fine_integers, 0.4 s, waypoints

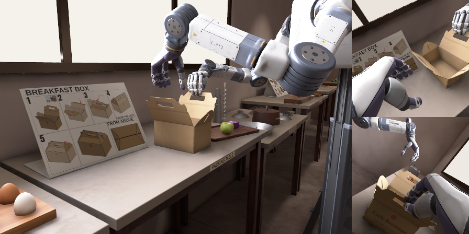R 499 -93 1017, 7 54 -84, 31 79 53, 0, tips 15 37 124, 21 52 126, 4 52 125, -13 50 122, -27 52 109. L 567 262 1081, -16 -31 -94, -75 65 -8, 59, tips 15 -10 125, 21 -84 126, 4 -84 125, -12 -85 122, -27 -87 109. Base. Camera 457 1116 1138, 12 -97 -19, -99 -12 0
49887,-9344,101709,-5010,-29518,-8868,0,1538,3744,12433,2129,5188,12583,414,5193,12485,-1256,4980,12215,-2737,5171,10945,56688,26165,108081,11571,-25952,3172,5934,1472,-969,12461,2095,-8397,12571,412,-8409,12540,-1242,-8519,12160,-2722,-8734,10941,0,0,0

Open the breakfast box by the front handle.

47070,-6278,101608,-9378,-29335,-9073,0,1688,5340,11833,2021,4134,12176,412,4979,12290,-1175,4440,12053,-2720,5000,10931,56630,26160,108116,11572,-25958,3175,5965,1497,-954,12463,2093,-8418,12571,413,-8430,12543,-1245,-8500,12159,-2719,-8718,10945,0,-7,1
